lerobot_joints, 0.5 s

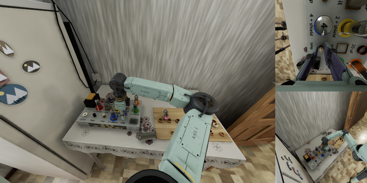R joints 25 96 -78 121 -79 97 -11, 549 239 90, 0 0 -100, 95 32 0, 21. Torso joints 572. Base. Head 20 38. Camera 237 30 565, 74 27 -62, 34 -94 0
{"j1.pos": 24.8, "j2.pos": 95.8, "j3.pos": -78.0, "j4.pos": 121.4, "j5.pos": -78.5, "j6.pos": 97.2, "j7.pos": -10.5, "grip.pos": 17, "t1.pos": 572.4, "forward.pos": 0.0, "left.pos": 0.0, "turn_left.pos": 0.0, "pan.pos": 20.1, "tilt.pos": 38.0}

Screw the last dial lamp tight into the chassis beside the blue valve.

{"j1.pos": 25.0, "j2.pos": 96.0, "j3.pos": -78.2, "j4.pos": 121.6, "j5.pos": -78.7, "j6.pos": 96.9, "j7.pos": -73.2, "grip.pos": 18, "t1.pos": 572.9, "forward.pos": 0.0, "left.pos": 0.1, "turn_left.pos": 0.0, "pan.pos": 20.1, "tilt.pos": 38.0}
